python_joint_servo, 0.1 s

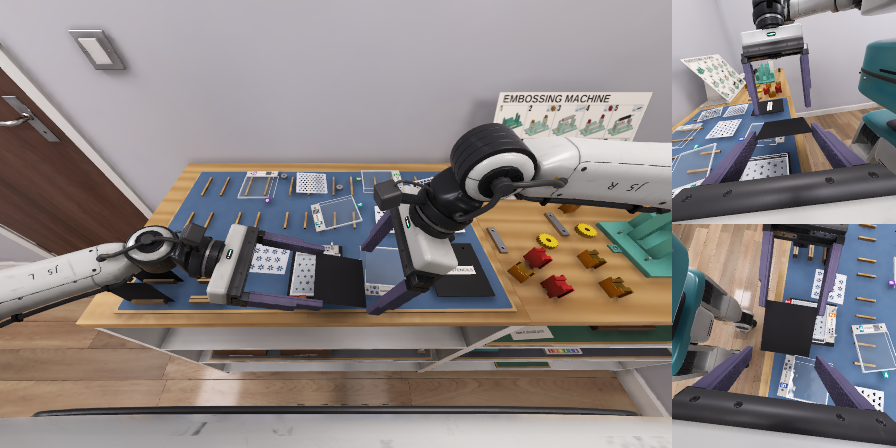R joints 92 46 -91 128 -86 70 -8, 340 -66 977, 0 34 -94, 100 0 0, 114. L joints 51 65 -77 122 -45 33 -79, 341 37 973, 0 -94 -34, -100 0 0, 99. Torso joints 390. Base. Head 0 50. Camera 147 0 1355, 64 0 -77, 0 -100 0
right.servo_j([1.602, 0.800, -1.584, 2.238, -1.500, 1.217, -0.147])
right.gripper.move(0.114)
left.servo_j([0.882, 1.143, -1.337, 2.125, -0.791, 0.578, -1.385])
left.gripper.move(0.099)
torso.move(0.390)
base.move(0.000, 0.000, 0.000)
head.move(-0.001, 0.874)

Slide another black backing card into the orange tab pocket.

right.servo_j([1.596, 0.790, -1.589, 2.233, -1.511, 1.215, -0.142])
left.gripper.move(0.093)
head.move(0.002, 0.873)
